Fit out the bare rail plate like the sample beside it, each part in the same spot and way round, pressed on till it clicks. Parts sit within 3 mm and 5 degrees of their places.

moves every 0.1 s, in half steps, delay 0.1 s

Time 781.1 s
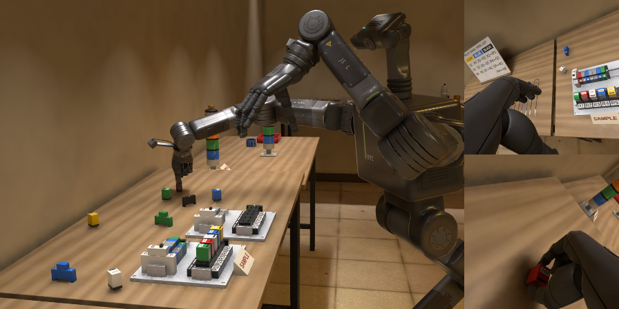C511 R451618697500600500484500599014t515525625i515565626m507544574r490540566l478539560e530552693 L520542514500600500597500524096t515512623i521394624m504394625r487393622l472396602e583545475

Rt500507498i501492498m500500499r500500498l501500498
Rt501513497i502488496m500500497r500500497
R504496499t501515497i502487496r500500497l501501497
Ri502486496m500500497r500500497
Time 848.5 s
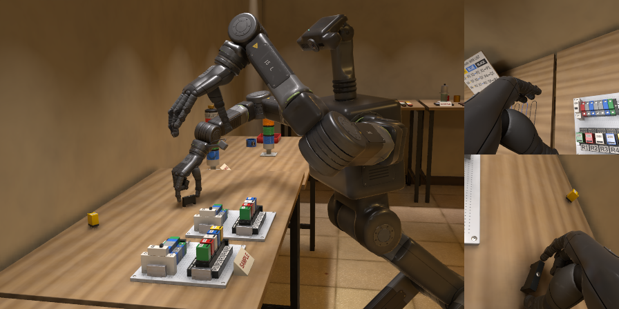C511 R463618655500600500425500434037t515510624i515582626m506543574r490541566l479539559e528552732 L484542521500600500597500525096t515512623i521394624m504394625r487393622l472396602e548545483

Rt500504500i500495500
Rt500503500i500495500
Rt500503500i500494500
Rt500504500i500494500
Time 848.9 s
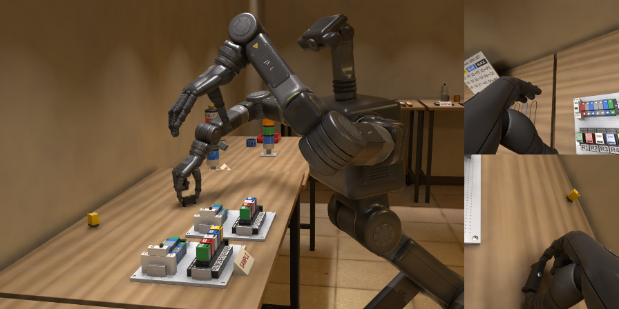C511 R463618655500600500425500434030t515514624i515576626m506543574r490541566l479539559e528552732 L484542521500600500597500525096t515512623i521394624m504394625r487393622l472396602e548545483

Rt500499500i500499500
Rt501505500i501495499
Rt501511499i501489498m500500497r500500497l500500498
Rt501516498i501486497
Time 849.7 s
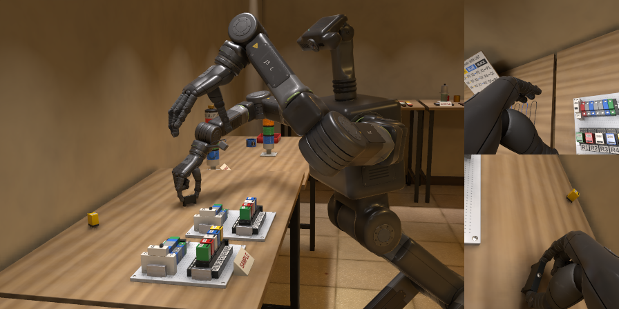C511 R463618655500600500425500434027t515516624i515573625m506543569r490540561l479540556e528552732 L484542521500600500597500525096t515512623i521394624m504394625r487393622l472396602e548545483

hold
R502494499t501515498m500500497r500501497l500500498
R503482497
R506466493m500500497r500501498l500501498
R519456477500512500500
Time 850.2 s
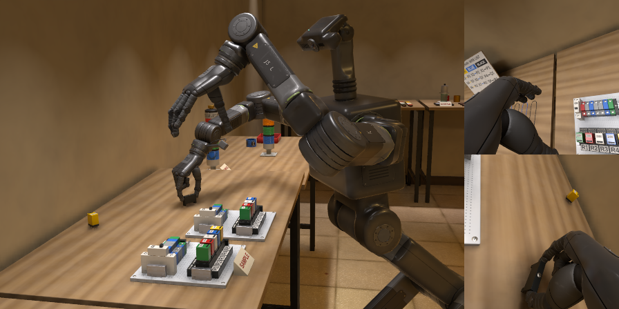C511 R463616655500600500425500434028t515516624i515573625m506543565r490541558l478540553e528552732 L484542521500600500597500525096t515512623i521394624m504394625r487393622l472396602e548545483

R532454460500526500500
R545464439502542499500m500501499r500501499l500501499
R550478431502554499500e438478462 Le502500499
R553488426500562500500
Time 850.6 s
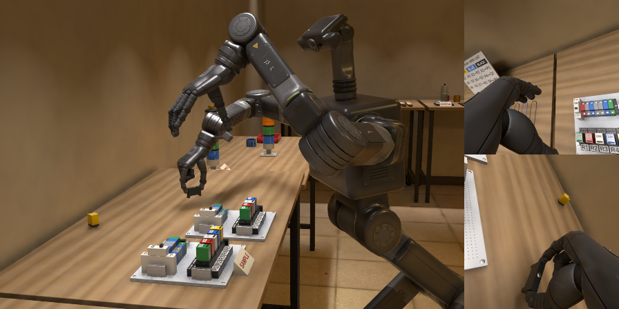C511 R470608646500600501413500451028t515516624i515573625m506544563r490542556l478541551e521549728 L485541521500600500597500525096t515512623i521394624m504394625r487393622l472396602e548545483

R554494425498564501500
R555496427498564501500
R555498427500562500500e386460362
R552498430500556500500e402458349
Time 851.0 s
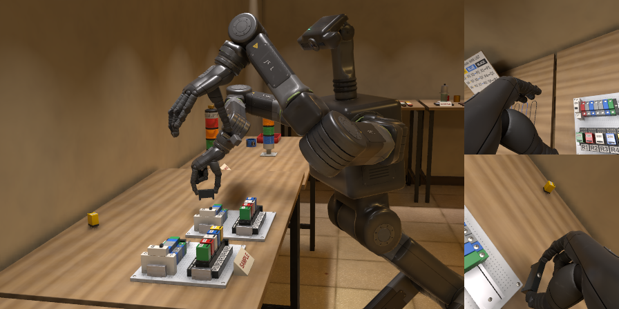C511 R481608631500600499400500494028t515516624i515573625m506544563r490542556l478541551e499542706 L484542521500600500597500525096t515512623i521394624m504394625r487393622l472396602e548545483

R547498439500546500500e429472358
R533508459500528500500e458494403
R519514477499512498500
R509514494
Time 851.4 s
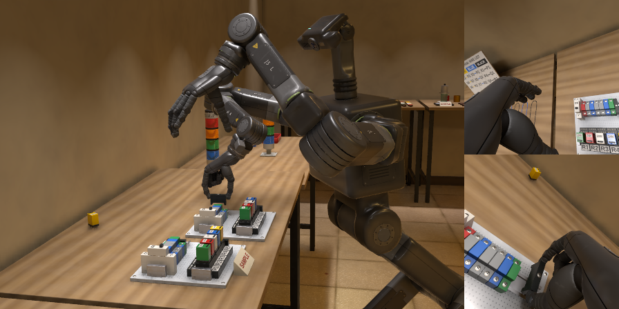C511 R489609619499600500402499521028t515516624i515573625m506544563r490542556l478541551e489539685 L485542521500600500597500525096t515512623i521394624m504394625r487393622l472396602e548545482

hold
hold
R502498499
R502498499
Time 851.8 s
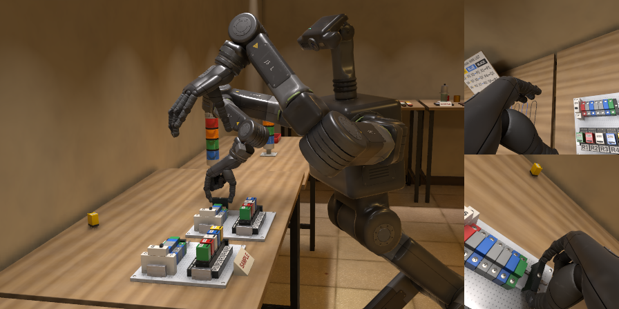C511 R490610619500600499402500522028t515516624i515573625m506544563r490542556l478541551e488540684 L485542521500600500597500525096t515512623i521394624m504394625r487393622l472396602e548545482

R502500499
R497508493
R496516484498502501500
R497518486
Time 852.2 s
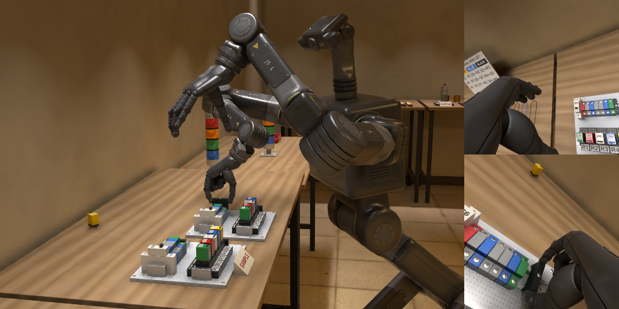C511 R489611618500600499402500522028t515516624i515573625m506544563r490542556l478541551e487541682 L485542521500600500597500525096t515512623i521394624m504394625r487393622l472396602e548545482

R501516491
R501512497
R502508499
hold
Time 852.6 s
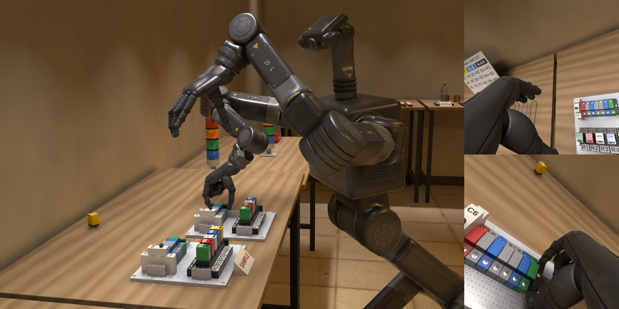C511 R489615616500600499403500522028t515516624i515573625m506544563r490542556l478541551e486543680 L485542521500600500597500525096t515512623i521394624m504394625r487393622l472396602e548545482

R503500501
hold
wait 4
R503500503
hold
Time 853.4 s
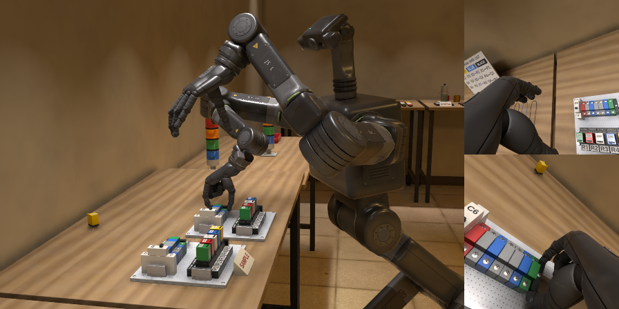C511 R489615616500600499403500522028t515516624i515573625m506544563r490542556l478541551e486543680 L485542521500600500597500525096t515512623i521394624m504394625r487393622l472396602e548545482

hold
hold
Rt501508499i501492499
Rt500499500i500499500
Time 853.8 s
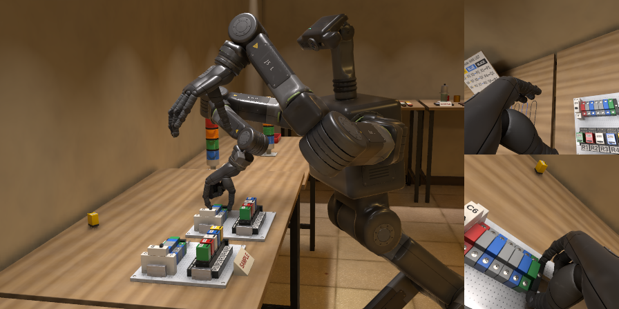C511 R489615616500600499403500522028t515516624i515574625m506544563r490542556l478541551e486543680 L485542521500600500597500525096t515512623i521394624m504394625r487393622l472396602e548545482

Ri500501500
Rt500498500i500501500
Rt500498500i500501500
R500496500t500497500i500502500
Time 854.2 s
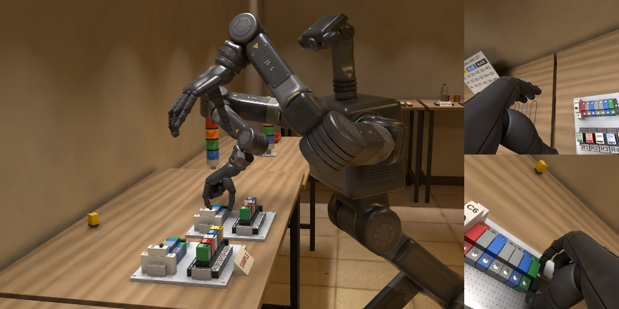C511 R489615616500600499403500522031t515514624i515576626m506544563r490542556l478541551e486543680 L485542521500600500597500525096t515512623i521394624m504394625r487393622l472396602e548545482

Rt500496500i500507500m500499504r500500503l500499501
Rt500498500m500500506r500499504l501498505
Ri500504500m500500507r500497505l500499504
Rm500500506r500499505l500499502
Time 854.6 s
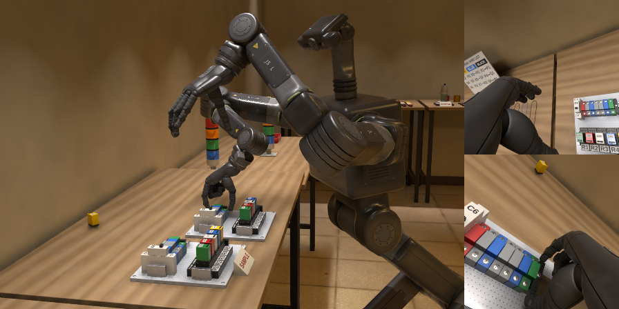C511 R489615616500600499403500522037t515511624i515582626m506544568r490541560l478540554e486543680 L485542521500600500597500525096t515512623i521394624m504394625r487393622l472396602e548545482

R503488501m500500505r500500504l500500502
R503468501r500501503
R494442502r500500502l501500502e513462510
R484418502500502500500t500501500r500500502l501500502e518446519
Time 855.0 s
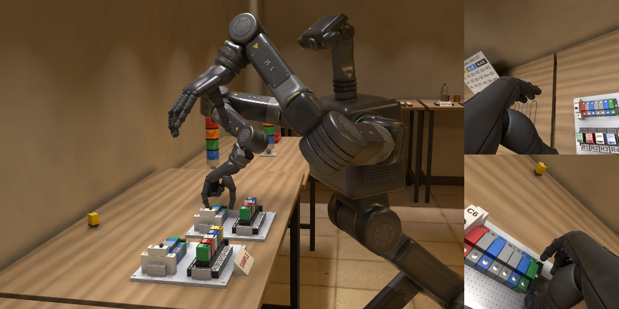C511 R489611616500600499402500522038t515511624i515583626m506544574r490541564l478540557e487539682 L484542521500600500597500525096t515512623i521394624m504394625r487393622l472396602e548545483

R456416498498508501500
R420434493496514501500l500500502
R391466491494520502500
R378484490493522503500e497506497
